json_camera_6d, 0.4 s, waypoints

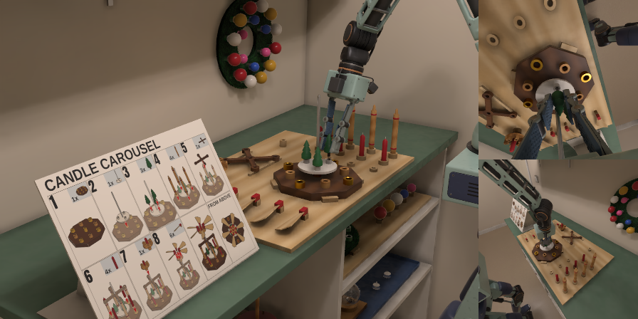R 233 -41 1634, -25 96 10, 67 25 -70, 24. Base. Camera 649, 0 -94 -35
{"arm": {"position": [0.233, -0.041, 1.634], "rotation": [0.701, 0.112, 0.704, 0.666, 0.249, -0.703], "gripper": 0.024}, "base": [0.000, 0.000, 0.000]}

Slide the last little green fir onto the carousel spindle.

{"arm": {"position": [0.233, -0.037, 1.635], "rotation": [0.698, 0.108, 0.708, 0.671, 0.248, -0.699], "gripper": 0.000}, "base": [0.000, 0.000, 0.000]}
